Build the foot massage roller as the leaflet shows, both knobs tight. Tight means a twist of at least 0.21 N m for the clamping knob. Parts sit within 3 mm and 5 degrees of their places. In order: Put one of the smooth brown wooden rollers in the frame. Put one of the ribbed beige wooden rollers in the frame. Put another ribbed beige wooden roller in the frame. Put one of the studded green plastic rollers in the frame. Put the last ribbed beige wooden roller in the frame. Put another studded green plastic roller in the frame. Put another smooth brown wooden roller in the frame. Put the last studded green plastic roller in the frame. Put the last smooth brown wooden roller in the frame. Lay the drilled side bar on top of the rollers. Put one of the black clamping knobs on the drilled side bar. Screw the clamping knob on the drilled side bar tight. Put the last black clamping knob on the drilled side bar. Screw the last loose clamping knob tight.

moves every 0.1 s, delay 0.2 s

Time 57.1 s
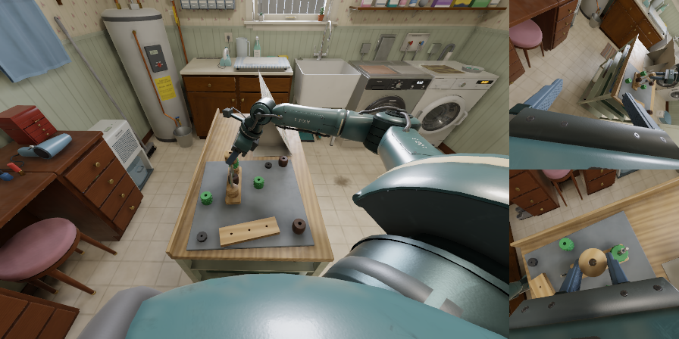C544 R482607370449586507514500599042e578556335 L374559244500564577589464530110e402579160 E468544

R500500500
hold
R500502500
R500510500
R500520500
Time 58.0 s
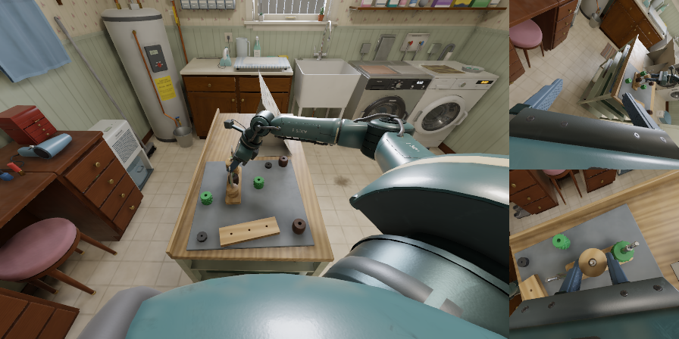C544 R482619370449586507514500599042e577560334 L374559244500564577589464530110e402579160 E468544

R500511500
R500505500500500500510
R500501500500500500508
hold
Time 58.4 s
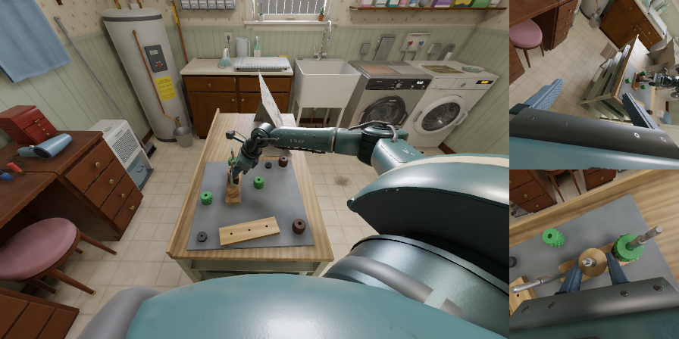C544 R482625370449586507514500599042e576563334 L374559244500564577589464530110e402579160 E468544

hold
hold
hold
R506491499
R512483498
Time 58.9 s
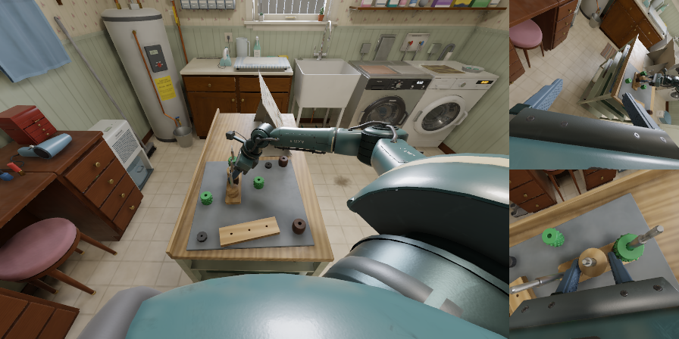C544 R482625370449586507514500599050e576563334 L374559244500564577589464530110e402579160 E468544

R517482498500503500500
R520488497500506499503
R520495498500511499500
R519501499499516499500
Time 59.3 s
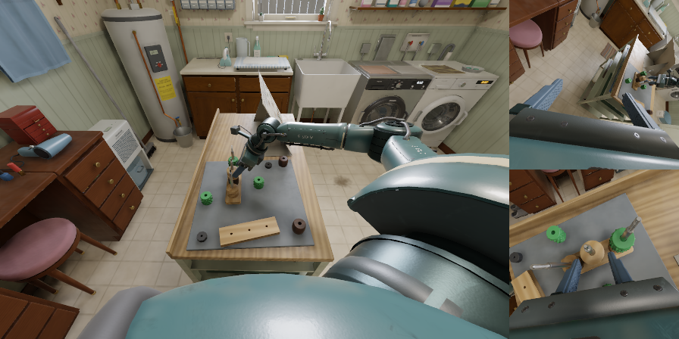C544 R488619370449586509517500598050e581560332 L374559244500564577589464530110e402579160 E468544

R520506499499518498500
R521509499499518498504
R521512498499518498500e511496494
R522513498499518499500
